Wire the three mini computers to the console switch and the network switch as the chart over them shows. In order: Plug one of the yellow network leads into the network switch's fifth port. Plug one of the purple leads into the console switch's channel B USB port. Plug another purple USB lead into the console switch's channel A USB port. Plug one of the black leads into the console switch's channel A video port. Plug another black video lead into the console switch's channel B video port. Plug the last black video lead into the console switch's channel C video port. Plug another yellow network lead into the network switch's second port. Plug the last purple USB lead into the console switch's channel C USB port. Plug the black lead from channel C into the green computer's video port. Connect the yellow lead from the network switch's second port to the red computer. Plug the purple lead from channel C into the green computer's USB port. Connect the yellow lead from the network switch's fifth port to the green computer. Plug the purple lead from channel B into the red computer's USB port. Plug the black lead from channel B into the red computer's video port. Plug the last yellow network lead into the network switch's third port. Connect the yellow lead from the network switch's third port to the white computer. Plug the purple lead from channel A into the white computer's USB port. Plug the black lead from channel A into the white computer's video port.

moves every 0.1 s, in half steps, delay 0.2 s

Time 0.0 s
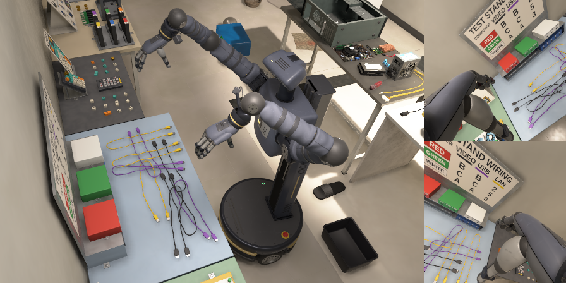C547 R450721551500600500403500477096t515488623i521606624m504606625r487607622l472604602e507724609 L510729451500600500597500523096t515512623i521394624m504394625r487393622l472396602e605714436

hold
Rm500498500
Ri498500500m500481499r500489501l500498501
Ri496500500m500456485r500458494l502476507
Ri495500500m502445462r502437467l506446496
Rm502458456r503449447l507439468
Ri498500500m502482469r502476456l505461455
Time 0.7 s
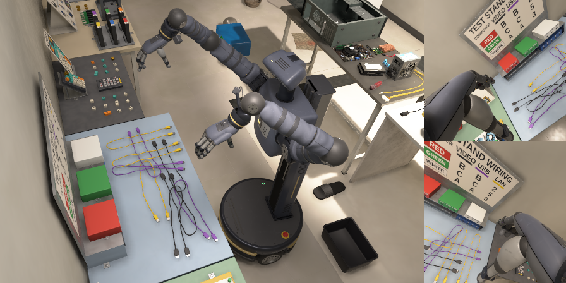C547 R450721551500600500403500477081t515488623i517606624m504562610r488563614l474577609e507724609 L510729451500600500597500523096t515512623i521394624m504394625r487393622l472396602e605714436

Rr501496479l501489465
Rm500499494l500501483
Rm500500495r500500498
R500496500r500501496l501500497 L500496500
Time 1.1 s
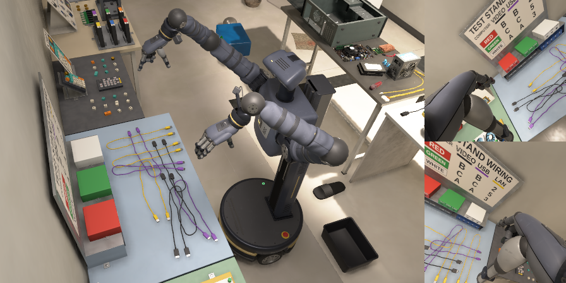C547 R450721551500600500403500477072t515488623i516605624m506544579r490539570l478539564e507724609 L510729451500600500597500523096t515512623i521394624m504394625r487393622l472396602e605714436

R500488500e500488500 L500488500e500488500
R500478500r500500498e500478502 L500478500e500476500
R502468500r500500499e498466502 L502468500e500466498
R502458502e500460500 L502458502e500460500
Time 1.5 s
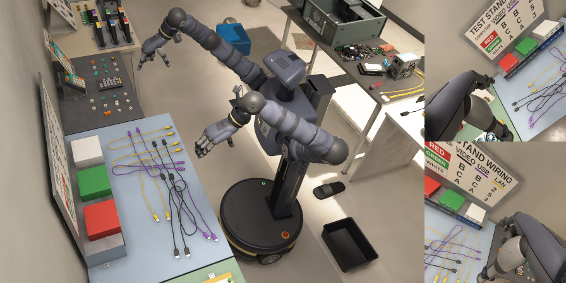C547 R450719551500600500403500477072t515488623i516605624m506544574r490540567l479539560e507722608 L510727451500600500597500523096t515512623i521394624m504394625r487393622l472396602e605711436

R500448502e504452494 L500448502e498454504
R500450500e504454494 L500450500e498456504
R500454500e502456496 L500454500e498458502
R500460500e500460500 L500460500e500460500
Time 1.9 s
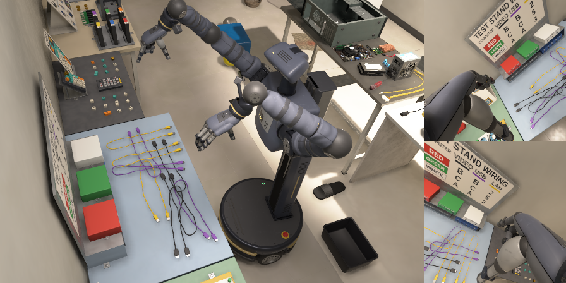C547 R450708551500600500403500477072t515488623i516605624m506544574r490540566l479539560e508712608 L510716451500600500597500523096t515512623i521394624m504394625r487393622l472396602e604702437

R500460500e500460500 L500460500e500460500
R500458500e500460498 L500460500e500460500
R500460500e500460500 L500460500e500460500
R502464500e498462504 L500462500e500460498
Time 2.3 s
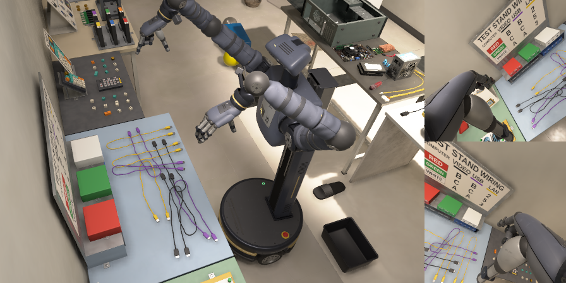C547 R450699551500600500403500477072t515488623i516605624m506544574r490540566l479539560e508703607 L510708451500600500597500523096t515512623i521394624m504394625r487393622l472396602e604693437

R500462500e498460502 L500462500e500460498
R500458500e500458500 L500458502e500458500
R500456500e500458500 L500458500e500458500
R502456500e500456498 L500456500e500456500
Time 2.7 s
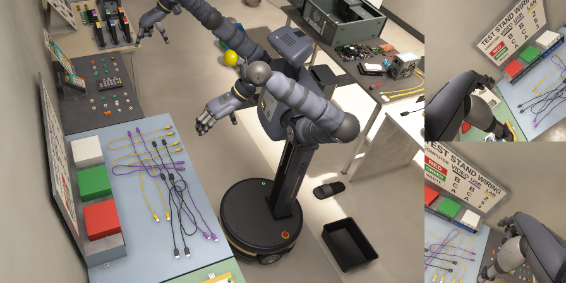C547 R450691551500600500403500477072t515488623i516605624m506544574r490540566l479539560e508694607 L510699451500600500597500523096t515512623i521394624m504394625r487393622l472396602e604685437

R500458500e500458500 L502458500e500458500
R500460500e500458502 L502460500e500458500
R500458500e500458502 L500458500e500458500
R500456500e500458500 L500456500e500456500
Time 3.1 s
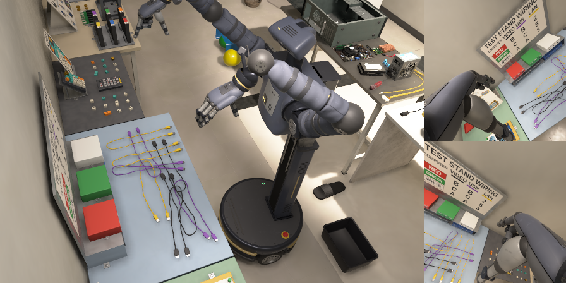C547 R450681551500600500403500477072t515488623i516605624m506544574r490540566l479539560e508685607 L510690451500600500597500523096t515512623i521394624m504394625r487393622l472396602e604675437

R500458500e498460502 L500460502e500458500
R500468502e496464508 L500468502e502462496
R500478502e496474510 L500478500e502472496
hold
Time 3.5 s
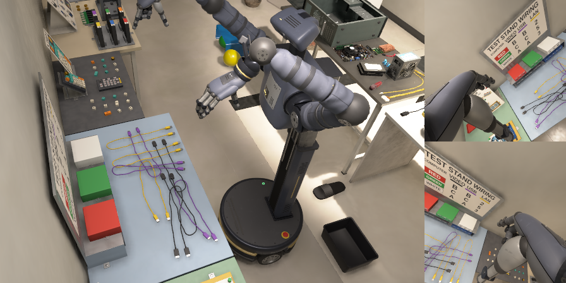C547 R450674551500600500403500477072t515488623i516605624m506544574r490540566l479539560e508678607 L510682451500600500597500523096t515512623i521394624m504394625r487393622l472396602e604668437

hold
L500498500
hold
hold
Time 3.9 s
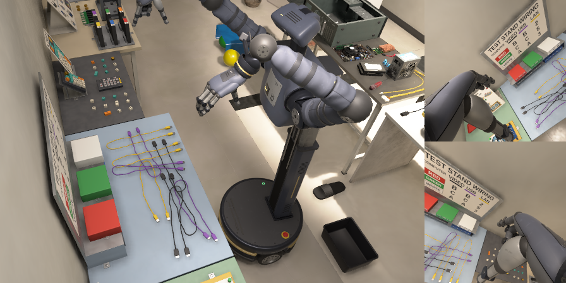C547 R450672551500600500403500477072t515488623i516605624m506544574r490540566l479539560e507675609 L510680451500600500597500523096t515512623i521394624m504394625r487393622l472396602e605665436

hold
B506500500
B518500500
B533500500
B546500500
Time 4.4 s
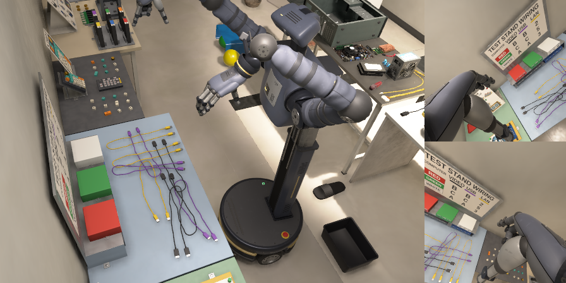C547 R450671551500600500403500477072t515488623i516605624m506544574r490540566l479539560e506675608 L510680451500600500597500523096t515512623i521394624m504394625r487393622l472396602e604665436

B554500500
B557500500
B555500500
B549500500
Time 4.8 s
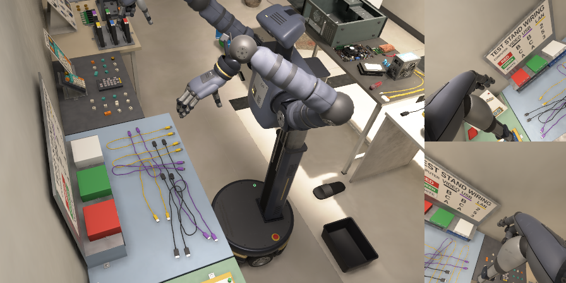C547 R432672547500600500403500477072t515488623i516605624m506544574r490540566l479539560e489675604 L492680447500600500597500523096t515512623i521394624m504394625r487393622l472396602e586665432

B539500500
B526500501
B511500501
B502500504
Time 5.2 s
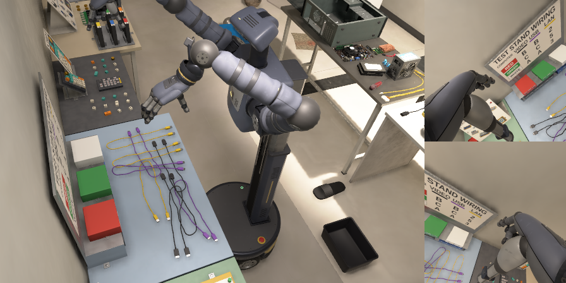C547 R408672541500600500403500477072t515488623i516605624m506544574r490540566l479539560e466675599 L469680441500600500597500523096t515512623i521394624m504394625r487393622l472396602e563665426

B499500511
B499500521
R500500496 B500500530
L496504492 B500500538
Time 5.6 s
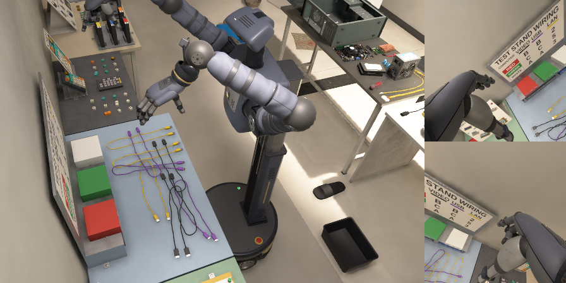C547 R408672538500600500403500474072t515488623i516605624m506544574r490540566l479539560e464675596 L471680440500600500597500526096t515512623i521394624m504394625r487393622l472396602e567665426

B500500545
R502500496 B500500551
R508496500 B500500558
B500500564
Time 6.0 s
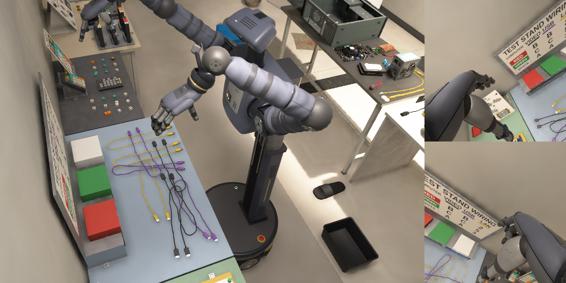C547 R408672522500600500406500465072t515488623i516605624m506544574r490540566l479539560e459675586 L481680430500600500594500535096t515512623i521394624m504394625r487393622l472396602e577665427

B500500569
R500500498 L500500498 B500500573
L500500498 B500500577
B500500580
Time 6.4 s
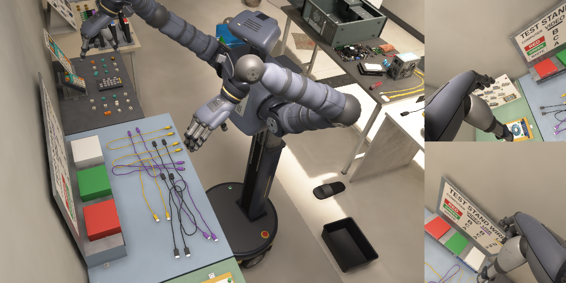C547 R417672490500600500416500446072t515488623i516605624m506544574r490540566l479539560e451675560 L508680416500600500584500554096t515512623i521394624m504394625r487393622l472396602e604665435

B500500582
R504498502 B500500583
B500500584
B500500583
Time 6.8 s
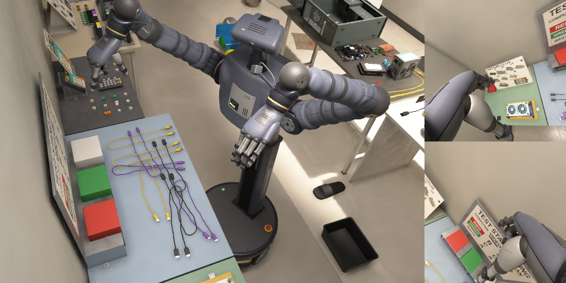C547 R431672460500600500429500429072t515488623i516605624m506544574r490540566l479539560e449675540 L535680407500600500571500571096t515512623i521394624m504394625r487393622l472396602e623665444

B500500581
B500500578
B500500574
B500500570
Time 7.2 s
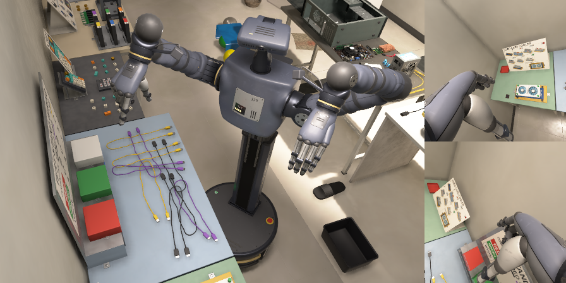C547 R458672428500600500452500412072t515488623i516605624m506544574r490540566l479539560e455675506 L573680405500600500548500588096t515512623i521394624m504394625r487393622l472396602e649665468

B500500565
B500500560
B500500553
R496500502 B500500546
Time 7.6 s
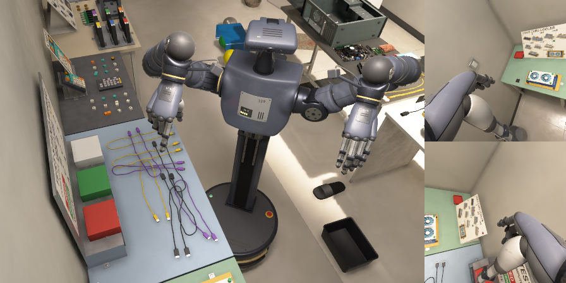C547 R484672409500600500471500404072t515488623i516605624m506544574r490540566l479539560e464675486 L601680411500600500529500596096t515512623i521394624m504394625r487393622l472396602e662665487

L496500500 B500500538
B500500530
B500500522
R496500500 B500500514
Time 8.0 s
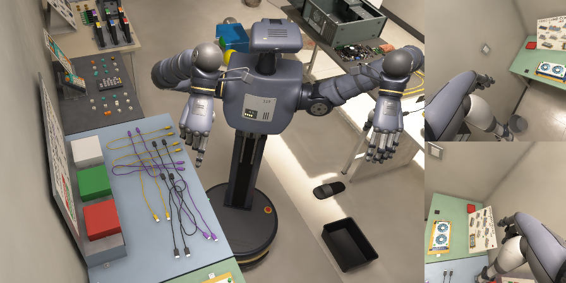C547 R502672400500600500484500401072t515488623i516605624m506544574r490540566l479539560e471675475 L617680417500600500516500599096t515512623i521394624m504394625r487393622l472396602e668665499

R494500500 L496498498
hold
hold
hold
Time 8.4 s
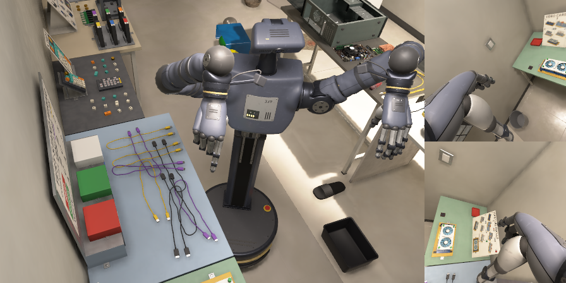C547 R506672398500600500487500401072t515488623i516605624m506544574r490540566l479539560e473675472 L621680419500600500513500599096t515512623i521394624m504394625r487393622l472396602e668665502

hold
hold
hold
R502502498
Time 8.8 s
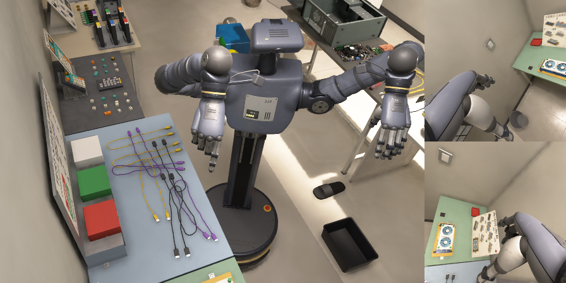C547 R505672398500600500487500401072t515488623i516605624m506544574r490540566l479539560e473675473 L621680419500600500513500599096t515512623i521394624m504394625r487393622l472396602e668665502

R504506494500500496500
R510512490498498492500
R517520483497496488500
R525528479497496482500
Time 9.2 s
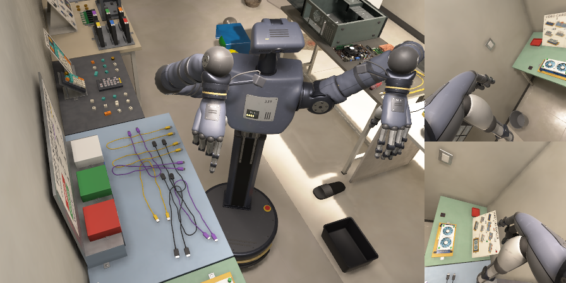C547 R506672398501600500487500401072t515488623i516605624m506544574r490540566l479539560e473675472 L621680419500600500513500599096t515512623i521394624m504394625r487393622l472396602e668665502

R531532475497496478500
R537536472499496472500e484528489
R543542472499496466500e481532487
R549544474500496460500e477542485
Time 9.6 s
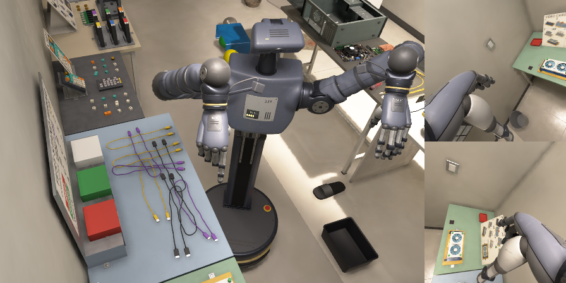C547 R512678393513599498490499401072t515488623i516605624m506544574r490540566l479539560e470680470 L621680419500600500513500599096t515512623i521394624m504394625r487393622l472396602e668665502

R553546476502496456500e477548483
R557546478504498450500e475554483
R559546481508500444500e471562487
R560542487511502437500e471566487
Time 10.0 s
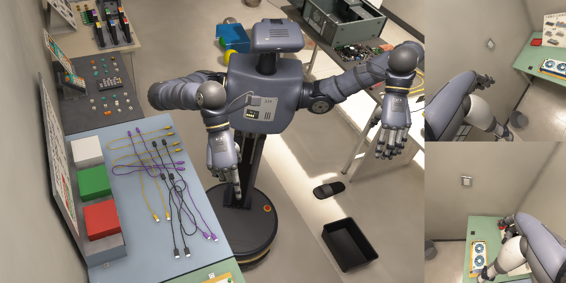C547 R525688387544590499493503400072t515488623i515605624m506544574r490540566l479539560e465691465 L621680419500600500513500599096t515512623i521394624m504394625r487393622l472396602e668665502

R556536494515502431500e470572489
R552530500521504427500e468576495
R542524504527506423500e468578499
R530518505533508419500e466582507
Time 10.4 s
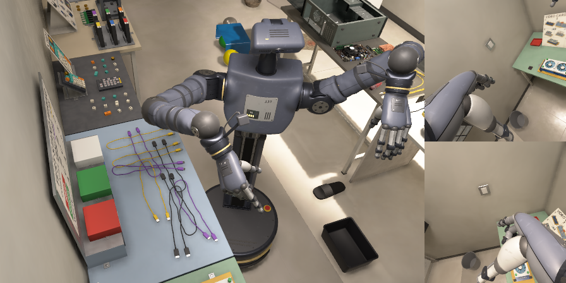C547 R539695385581559506496515401072t515488623i515605624m506544574r490540566l479539560e459706463 L621680419500600500513500599096t515512623i521394624m504394625r487393622l472396602e668665502

R516514505538510414500e468584509
R500512506544512412500e467586515
R482514503548512410500e471588521
R464518500552512408500
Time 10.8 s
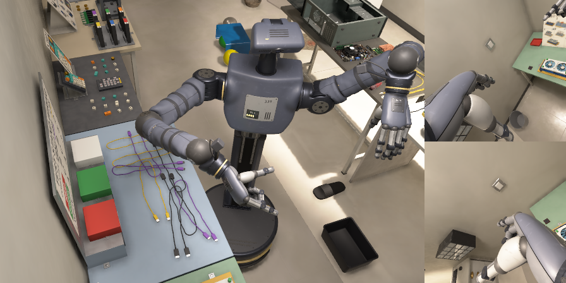C547 R546697386600499506506539408072t515488623i515605624m506544574r490540566l479539560e452724466 L621680419500600500513500599096t515512623i521394624m504394625r487393622l472396602e668664502

R446524496558514405500
R430538495562516405500
R418554493564518405500
R406570494564520403500
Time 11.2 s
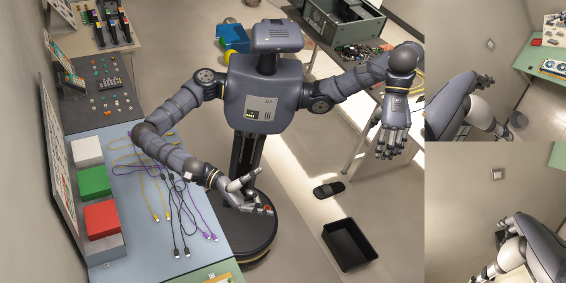C547 R536699384575437482533560428072t515488623i515605624m506544574r490540566l479539560e445742473 L621680419500600500513500599096t515512623i521394624m504394625r487393622l472396602e668665502

R398590500564522403500
R394612508566524405500e479568567
R395630518566526405500e479556569
R395644532564532403500e483552571
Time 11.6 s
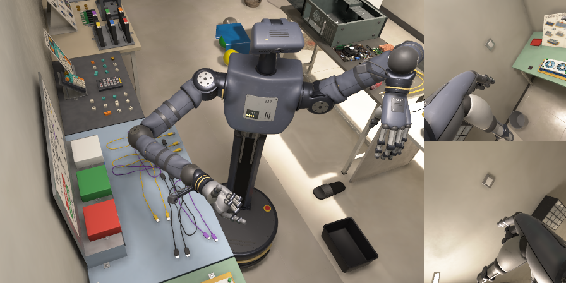C547 R513716382514423438567553449072t515488623i515605624m506544574r490540566l479539560e440756487 L621680419500600500513500599096t515512623i521394624m504394625r487393622l472396602e668665502

R400652548562536401500e487550573
R408654560558540401500e493546570
R421648567552542402500e499542566
R431634571544544402500
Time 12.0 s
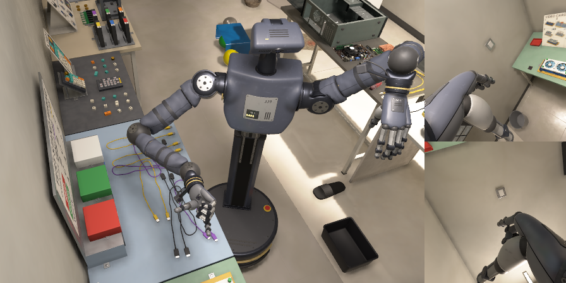C547 R491745388461464416583525450072t515488623i515605624m506544574r490540566l479539560e437764499 L621680419500600500513500599096t515512623i521394624m504394625r487393622l472396602e668665502

R441618571534548404500
R449602566526552411500
R455590562521552417500e514534547
R456582560515554421500e514528547
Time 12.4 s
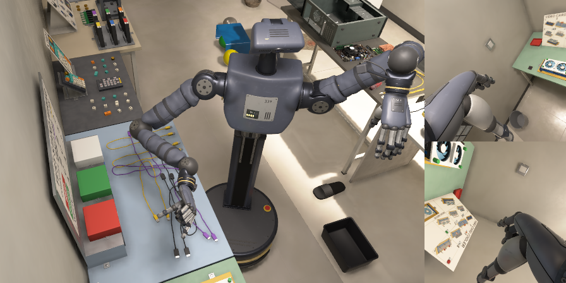C547 R473780406434539436563483424072t515488623i515605624m506544574r490540566l479539560e438775516 L621680419500600500513500599096t515512623i521394624m504394625r487393622l472396602e668665502

R461574562511556427500e516528549
R463566562507556436500e518526549
R465560562506556442500e516522547
R467556561506556448500e516520545
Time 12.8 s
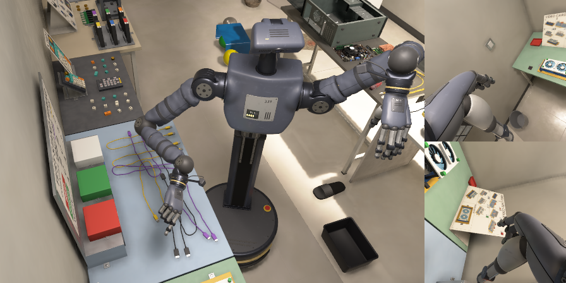C547 R465799421450580467513469406072t515488623i515605624m506544574r490540566l479539560e441780527 L621680419500600500513500599096t515512623i521394624m504394625r487393622l472396602e668665502

R469550561504556454500e516516543
R470544559504554460500e516512541
R472538555502550464500e514510539
R474534553503546470500e512506538
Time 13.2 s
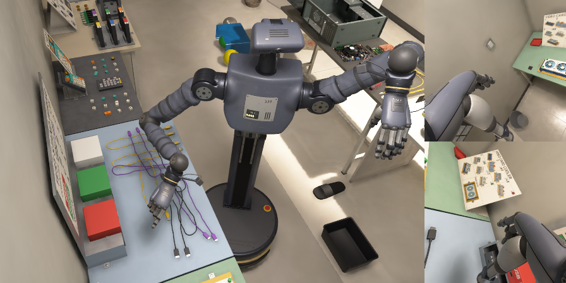C547 R459811436474596486463477410072t515488623i515605624m506544574r490540566l479539560e444783537 L621680419500600500513500599096t515512623i521394624m504394625r487393622l472396602e668665502

R476528551503542474500e509504534
R480524547503538478500e509502530
R484522541501534482500e509502526
R485516535501530488500e507500522
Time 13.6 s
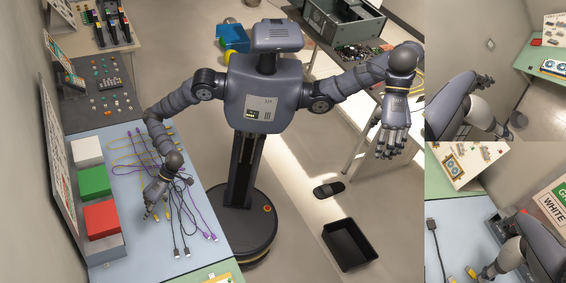C547 R454819447493600492432490428072t515488623i515606624m506544574r490540566l479539560e446784545 L621680419500600500513500599096t515512623i521394624m504394625r487393622l472396602e668665502

R487514531502524490500e505500516
R489510522502520492500e503500514
R493508516502514494500e502500508
R494504510502508498500
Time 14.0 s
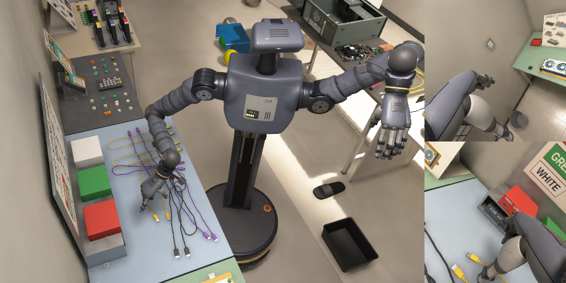C547 R452822455502600494418498443072t515488623i515605624m506544574r490540566l479539560e447784550 L621680419500600500513500599096t515512623i521394624m504394625r487393622l472396602e668665502

hold
hold
R500498500500500500500
hold
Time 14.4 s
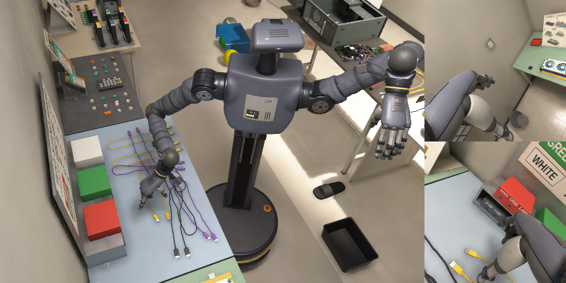C547 R451823457504600494415500448072t515488623i515606624m506544574r490540566l479539560e448784550 L621680419500600500513500599096t515512623i521394624m504394625r487393622l472396602e668665502

R500502500t500502501i500498501
R498516504t500510501i500490501
R496534508t500512501i500488501
R493554512t500513501i500488501
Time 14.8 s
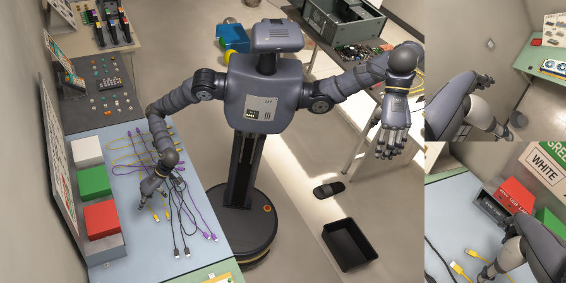C547 R451823457504600494415500448070t515489623i516604624m506544574r490540566l479539560e448784550 L621680419500600500513500599096t515512623i521394624m504394625r487393622l472396602e668665502

R491568516i500488500
R493570514498500500500t500504499i500487500
R493564512t500503498i500489500e513504515
R494550508t500508499i500488500
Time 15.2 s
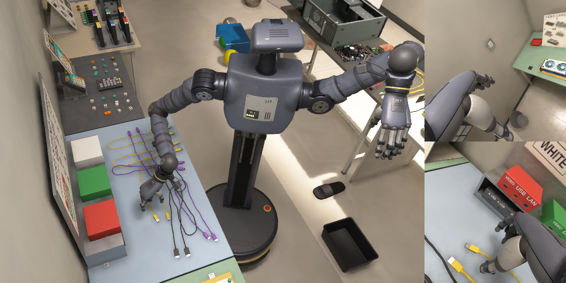C547 R449838460504600494415500448046t515504625i516585625m506544574r490540566l479539560e452786555 L621680419500600500513500599096t515512623i521394624m504394625r487393622l472396602e668665502

R496536506t500510500i500488500
R498520504t500511500i500495500
Rt500511500i500495500
Rt500510500
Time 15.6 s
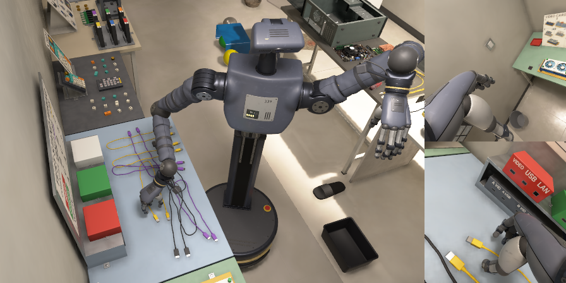C547 R448846461504600494415500448031t515512624i516572626m506544574r490540566l479539560e453786557 L621680419500600500513500599096t515512623i521394624m504394625r487393622l472396602e668665502

Rt500500499i500495499
Rt501509498i501487497m500500498r500500498l500500498
Rt500501500i499499500m501500500r500501500l500500499
R504502494t500509499i500494499m500500499r500500499l500500499
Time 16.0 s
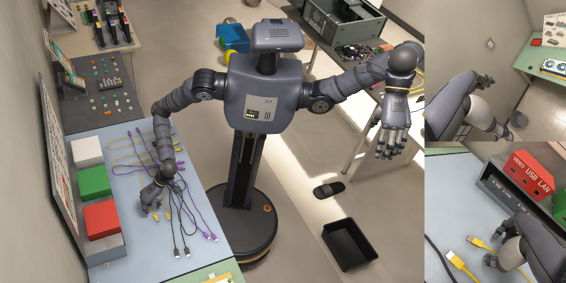C547 R448846461504600494415500448019t515521624i516566625m506544574r490540566l479539559e453786557 L621680419500600500513500599096t515512623i521394624m504394625r487393622l472396602e668665502

R509504486500498500500t499500501i499507501m500500501r500500501l500500501
R511508482500496500500
R511512482m500500501
R509516484500498500500
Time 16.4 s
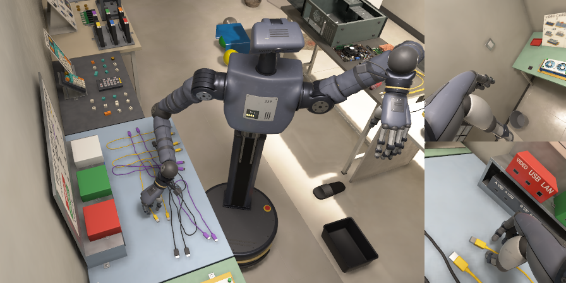C547 R450847459504600494415500447014t515526624i516565625m506544573r490540566l479539559e454787556 L621680419500600500513500599096t515512623i521394624m504394625r487393622l472396602e668665502

R506518490
R504518496
R502518500
R500514500
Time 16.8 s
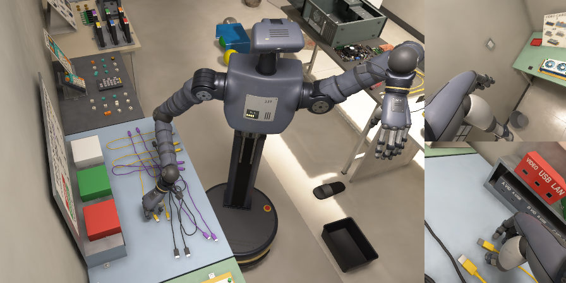C547 R451851456504600494416500446017t515524624i515569625m506544574r490540566l479539560e456790552 L621680419500600500513500599096t515512623i521394624m504394625r487393622l472396602e668665502

R500512500
R500510500
hold
Rt501500500
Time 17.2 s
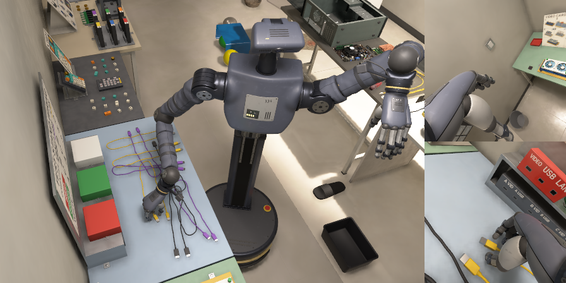C547 R451852456504600494416500446017t514524624i515569625m506544574r490540566l479539560e457791552 L621680419500600500513500599096t515512623i521394624m504394625r487393622l472396602e668665502

hold
Rt501503500i499499500
Rt501505500i500497500
hold
Ri500496500
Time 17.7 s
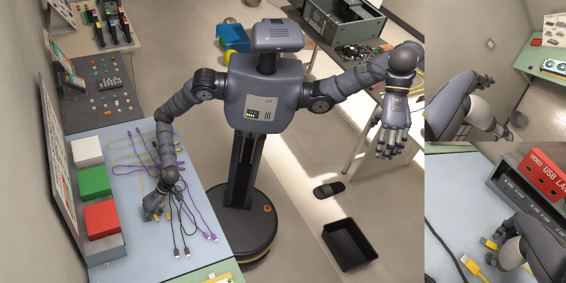C547 R451852456504600494416500446017t514524624i515569625m506544574r490540566l479539560e457791552 L621680419500600500513500599096t515512623i521394624m504394625r487393622l472396602e668665502

Rt501505500i500496500
Rt501505500
Rt501506500i500496500
Rt501507499i500496500
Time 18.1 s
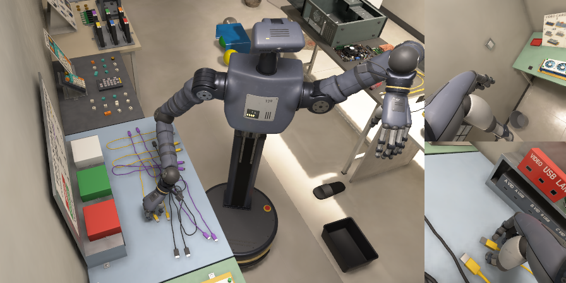C547 R452852456504600494416500446014t514525625i515565625m506544574r490540566l479539560e457791552 L621680420500600500513500599096t515512623i521394624m504394625r487393622l472396602e668665502

Ri500496500
Rt501507499i500496500
Ri501496500
Rt500504500i500496500
